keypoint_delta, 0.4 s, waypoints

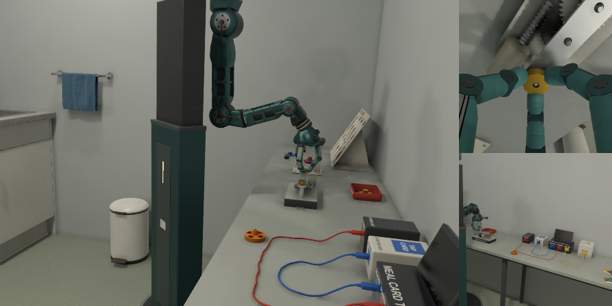R 300 359 1480, 1 100 1, -100 1 9, 19, tips 0 -18 152, 16 9 152, -15 8 152. Base. Camera 453, 1 21 98, 100 -4 0

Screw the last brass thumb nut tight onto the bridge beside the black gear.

R501499498502500500493500498t500499500i501500500m499500500 B500500500
